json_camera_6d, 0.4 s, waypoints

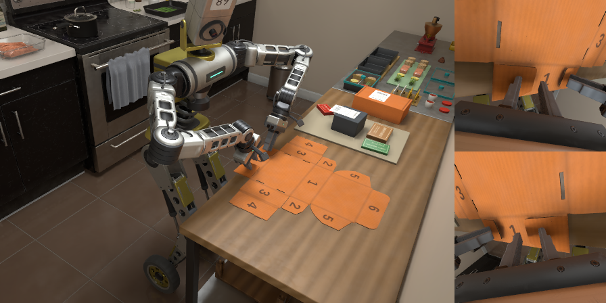R 90 39 1399, 21 50 84, -51 79 -34, 31. L 158 -16 1488, -34 93 12, -44 -4 -90, 31. Base. Camera 1684, 7 -83 -56
{"right": {"position": [0.090, 0.039, 1.399], "rotation": [0.835, 0.355, -0.421, -0.508, 0.792, -0.340], "gripper": 0.031}, "left": {"position": [0.158, -0.016, 1.488], "rotation": [0.831, 0.356, -0.427, -0.441, -0.045, -0.896], "gripper": 0.031}, "base": [0.000, 0.000, 0.000]}

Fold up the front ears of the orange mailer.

{"right": {"position": [0.096, -0.007, 1.367], "rotation": [0.834, 0.357, -0.420, -0.531, 0.725, -0.438], "gripper": 0.046}, "left": {"position": [0.165, -0.061, 1.456], "rotation": [0.836, 0.351, -0.422, -0.473, 0.069, -0.879], "gripper": 0.045}, "base": [0.000, 0.000, 0.000]}
